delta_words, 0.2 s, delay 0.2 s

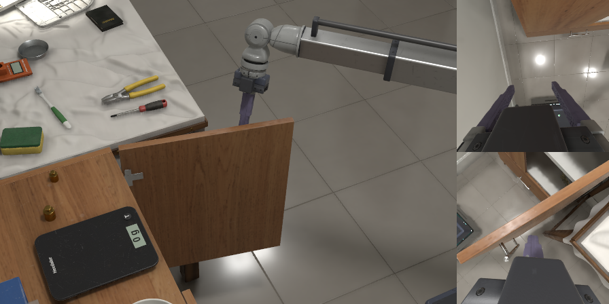R 56 1189 1264, -13 94 -32, -92 0 39, 0. L 294 1203 480, 0 100 0, -42 0 91, 80. Camera 1956, 1 72 70, 100 -1 0

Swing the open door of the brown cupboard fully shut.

R right 13 near 46 cw 4 open 1 L right 0 tipaway 0
